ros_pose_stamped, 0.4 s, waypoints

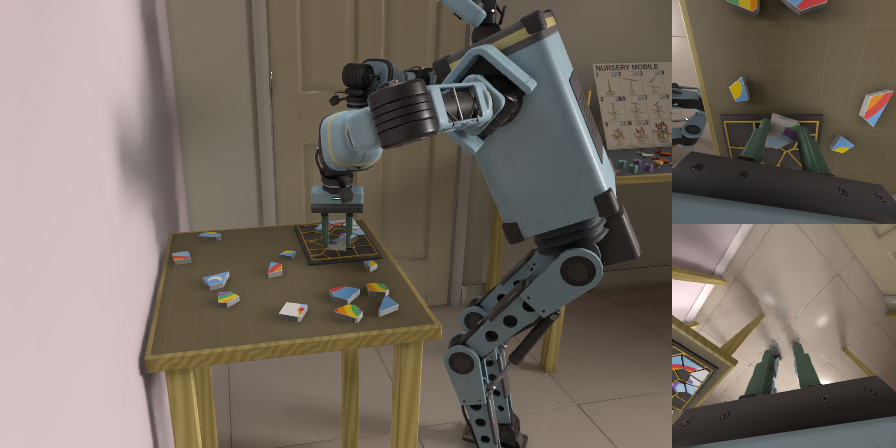R 477 -88 151, 0 1 -100, 0 -100 -1, 27. L 346 375 53, 0 1 -100, 92 38 1, 38. Base. Camera -123 1465 542, 37 -86 -35, -92 -39 -1
right_pose: {position: {x: 0.4771, y: -0.0878, z: 0.1511}, orientation: {x: -1.000, y: -0.001, z: 0.001, w: 0.003}}
right_gripper: {position: 0.0275}
left_pose: {position: {x: 0.3457, y: 0.3745, z: 0.0535}, orientation: {x: 0.556, y: 0.831, z: 0.004, w: 0.000}}
left_gripper: {position: 0.0382}
base: {forward: 0.0000, left: 0.0000, turn_left: 0.000}

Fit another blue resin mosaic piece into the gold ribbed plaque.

right_pose: {position: {x: 0.4773, y: -0.0879, z: 0.1510}, orientation: {x: -1.000, y: -0.001, z: 0.001, w: 0.003}}
left_pose: {position: {x: 0.3316, y: 0.2857, z: 0.0455}, orientation: {x: 0.471, y: 0.882, z: -0.002, w: 0.001}}
left_gripper: {position: 0.0333}
base: {forward: -0.0004, left: 0.0001, turn_left: 0.001}
